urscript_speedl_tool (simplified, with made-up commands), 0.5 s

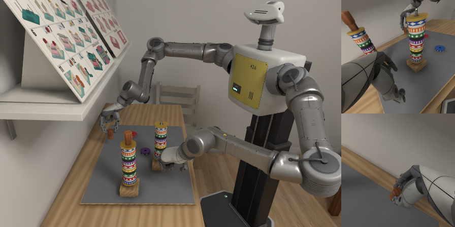R -275 598 1012, 2 98 -20, -99 -1 -13, 21, tips 15 31 134, 26 68 135, 7 68 135, -11 45 62. L 38 605 753, 12 94 32, 97 -4 -24, 38, tips 13 -13 128, 16 -89 130, 7 -47 80, -11 -44 71. Base. Camera 1569, 2 44 90, 100 -5 0

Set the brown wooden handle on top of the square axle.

right: speedl(in_tool([0.131, -0.135, -0.126, 0.15, 0.00, -0.63]), a=5)
right: rq_move(241)
right: set_thumb([0.000, 0.008, -0.006])
right: set_index([-0.002, -0.004, -0.004])
right: set_middle([-0.002, -0.004, -0.002])
right: set_ring([0.000, 0.004, -0.002])
left: speedl(in_tool([0.000, 0.000, 0.000, 0.00, 0.00, 0.00]), a=5)
left: rq_move(160)
left: set_thumb([0.000, 0.000, 0.000])
left: set_index([0.000, 0.000, 0.000])
left: set_middle([0.000, 0.000, 0.000])
left: set_ring([0.000, 0.000, 0.000])
set_base([0.000, 0.000, 0.000])
